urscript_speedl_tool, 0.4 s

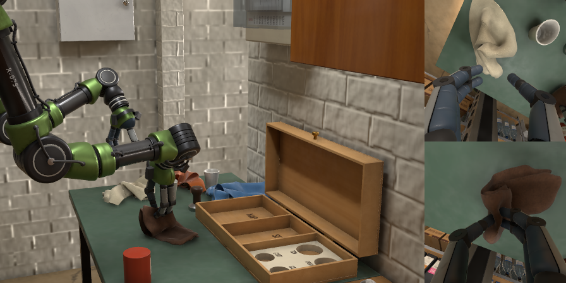R -150 516 1419, -13 98 15, 66 19 -73, 5, tips 0 -8 144, 12 15 146, -12 14 147. L -281 439 1718, 0 100 -1, 80 -1 -60, 43, tips 0 30 146, 12 -29 146, -12 -29 147. Base. Camera 586, 0 23 97, 100 0 0

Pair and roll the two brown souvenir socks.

speedl(in_tool([0.000, 0.008, -0.003, 0.04, -0.01, -0.03]), a=5) # right
rq_move(255) # right
set_thumb([0.000, 0.000, 0.000]) # right
set_index([0.000, 0.000, 0.000]) # right
set_middle([0.000, 0.000, 0.000]) # right
speedl(in_tool([0.000, 0.000, 0.000, 0.00, 0.00, 0.00]), a=5) # left
rq_move(169) # left
set_thumb([0.000, 0.000, 0.000]) # left
set_index([0.000, 0.000, 0.000]) # left
set_middle([0.000, 0.000, 0.000]) # left
set_base([0.000, 0.000, 0.000])
